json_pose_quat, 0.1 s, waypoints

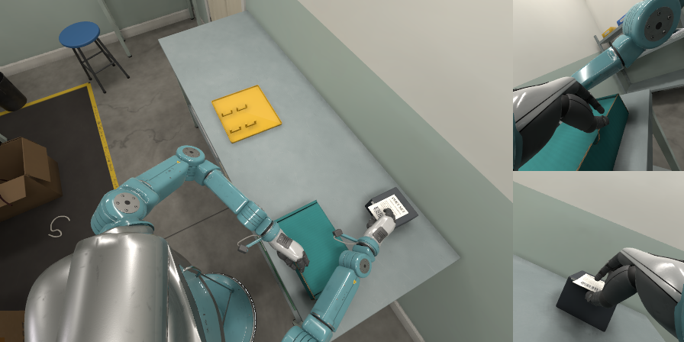R 759 -10 86, 60 40 -69, 76 -4 65, 15, tips 15 26 124, 15 68 125, 6 43 74. L 421 -27 93, 7 -50 -86, -57 69 -45, 1, tips 15 -35 124, 16 -59 126, 6 -43 74. Base. Camera 282 -81 939, 19 43 -88, 89 -46 -3
{"right": {"position": [0.759, -0.010, 0.086], "rotation": [0.102, 0.612, 0.686, 0.379], "gripper": 0.015, "thumb": [0.015, 0.026, 0.124], "index": [0.015, 0.068, 0.125], "middle": [0.006, 0.043, 0.074]}, "left": {"position": [0.421, -0.027, 0.093], "rotation": [0.044, 0.296, -0.918, 0.260], "gripper": 0.001, "thumb": [0.015, -0.035, 0.124], "index": [0.016, -0.059, 0.126], "middle": [0.006, -0.043, 0.074]}, "base": [0.000, 0.000, 0.000]}

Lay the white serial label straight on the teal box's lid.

{"right": {"position": [0.759, -0.010, 0.087], "rotation": [0.099, 0.609, 0.691, 0.376], "gripper": 0.006, "thumb": [0.015, 0.032, 0.124], "index": [0.015, 0.062, 0.125]}, "left": {"position": [0.421, -0.027, 0.092], "rotation": [0.043, 0.300, -0.917, 0.260], "gripper": 0.000, "thumb": [0.015, -0.035, 0.125], "index": [0.016, -0.058, 0.126]}}
